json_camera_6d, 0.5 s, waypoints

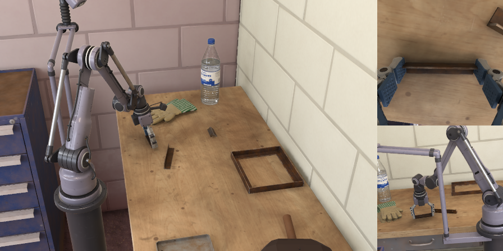R -154 59 1824, 20 80 57, 35 48 -80, 94. Camera 1020, 0 -85 -52
{"arm": {"position": [-0.154, 0.059, 1.824], "rotation": [0.915, -0.359, 0.184, 0.350, 0.483, -0.802], "gripper": 0.094}}

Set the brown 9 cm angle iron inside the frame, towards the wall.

{"arm": {"position": [-0.146, 0.026, 1.801], "rotation": [0.915, -0.359, 0.183, 0.350, 0.483, -0.802], "gripper": 0.084}}
